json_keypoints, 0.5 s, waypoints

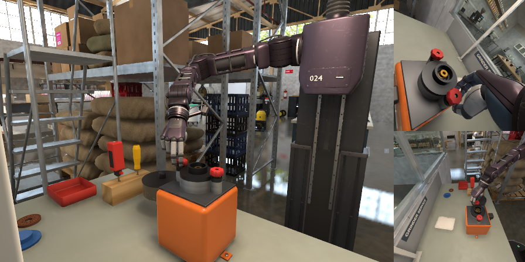R 488 -289 222, 0 -1 -100, 84 54 0, 20, tips 7 24 103, 21 59 105, 5 54 104, -8 34 48, -18 34 43. Base. Camera 900 92 409, -78 -60 -18, -61 79 0
{"arm": {"points": [487.8, -287.7, 342.0, 471.0, -299.5, 222.1, 504.9, -277.9, 222.0], "thumb": [7.2, 23.8, 103.2], "index": [20.9, 58.8, 105.3], "middle": [5.0, 54.5, 103.7], "ring": [-8.0, 33.6, 48.4], "little": [-17.8, 34.1, 43.3]}, "base": [0.0, 0.0, 0.000]}

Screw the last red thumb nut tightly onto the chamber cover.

{"arm": {"points": [485.9, -286.7, 341.6, 472.5, -284.8, 221.7, 497.7, -289.5, 221.5], "thumb": [19.3, 35.8, 100.3], "index": [18.9, 49.8, 103.4], "middle": [5.2, 51.6, 103.2], "ring": [-8.4, 35.1, 47.2], "little": [-17.6, 34.3, 43.0]}, "base": [-0.1, -0.1, -0.001]}
